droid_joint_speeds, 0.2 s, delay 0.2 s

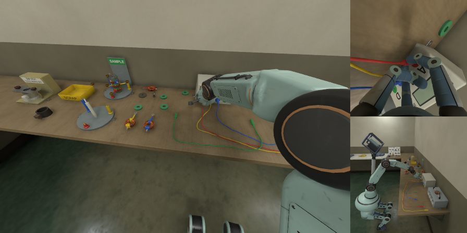R joints -16 18 86 -27 24 33, 680 144 856, 65 4 -76, 76 2 65, 18, tips 0 28 102, 11 -3 140, -11 -3 140. Torso joints 34. Base. Camera 100 223 1279, 70 11 -70, 15 -99 0

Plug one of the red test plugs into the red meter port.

[0.01, 0.04, -0.08, 0.05, 0.03, -0.06, 0.98, 0.000, 0.000, 0.000, 0.000, 0.000, 0.000, 0.000, 0.000, 0.000, 0.000, 0.000, 0.000, 0.00]
